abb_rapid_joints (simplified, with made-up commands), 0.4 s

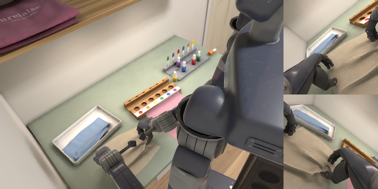R joints 1 16 -71 90 -23 -91 89, 372 40 29, 4 6 -100, 94 -34 1, 30, tips 15 25 124, 24 69 125, 6 69 125, -10 41 66, -21 39 60. L joints 88 43 -111 98 41 -44 4, 439 223 29, -1 -7 -100, -94 34 -1, 37, tips 15 -21 124, 24 -73 125, 6 -73 125, -10 -40 66, -21 -39 60. Torso joints 616. Base. Camera 25 518 895, 41 -58 -70, -86 -51 -8
T_ROB_R: MoveAbsJ [0.9,16.1,-70.6,90.1,-22.7,-91.3,89.5], v10, fine, tool0;
T_ROB_R: g_MoveTo 29.5;
T_ROB_R: Set_thumb [15.3,24.5,124.4];
T_ROB_R: Set_index [23.7,69.2,125.3];
T_ROB_R: Set_middle [6.3,68.9,124.9];
T_ROB_R: Set_ring [-9.7,40.5,66.4];
T_ROB_R: Set_little [-21.2,39.1,59.7];
T_ROB_L: MoveAbsJ [87.8,43.0,-111.4,98.0,41.4,-43.6,4.1], v10, fine, tool0;
T_ROB_L: g_MoveTo 37.0;
T_ROB_L: Set_thumb [15.0,-20.8,124.2];
T_ROB_L: Set_index [24.2,-72.8,125.0];
T_ROB_L: Set_middle [6.3,-72.9,125.2];
T_ROB_L: Set_ring [-9.8,-40.0,66.2];
T_ROB_L: Set_little [-21.2,-39.2,59.7];
Set_torso [615.9];
Set_base [0.0,0.0,0.0];

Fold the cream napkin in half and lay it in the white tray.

T_ROB_R: MoveAbsJ [1.2,15.2,-70.8,88.0,-23.5,-89.1,90.4], v40, fine, tool0;
T_ROB_R: Set_thumb [15.4,24.4,124.5];
T_ROB_R: Set_index [23.8,69.4,125.4];
T_ROB_R: Set_middle [6.3,68.2,125.1];
T_ROB_R: Set_ring [-9.7,40.6,66.4];
T_ROB_R: Set_little [-20.7,38.7,59.6];
T_ROB_L: MoveAbsJ [88.0,42.0,-112.6,95.8,40.9,-41.6,3.2], v40, fine, tool0;
T_ROB_L: g_MoveTo 37.2;
T_ROB_L: Set_thumb [15.2,-20.9,124.2];
T_ROB_L: Set_index [24.1,-72.9,125.0];
T_ROB_L: Set_middle [6.2,-72.6,124.6];
T_ROB_L: Set_ring [-9.8,-39.9,66.5];
T_ROB_L: Set_little [-21.0,-39.2,59.8];
Set_base [0.0,-0.2,0.0];
